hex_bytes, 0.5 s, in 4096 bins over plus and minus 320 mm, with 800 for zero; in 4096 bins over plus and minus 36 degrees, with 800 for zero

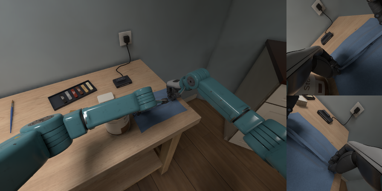R 146 512 501, 0 100 1, -46 -1 89, 0, tips 14 35 125, 22 46 124, 5 46 125. L -30 511 409, 0 100 2, 46 2 -89, 0, tips 15 -34 125, 22 -47 125, 4 -46 125. Base. Head 0 45. Camera 527, 0 70 71, 100 0 0

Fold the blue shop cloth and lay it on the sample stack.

7FD80075D7CF80E81BFFF8008008008008008008008008007FF7FD76182C80581EFFF800800800800800800800800800800800800800800
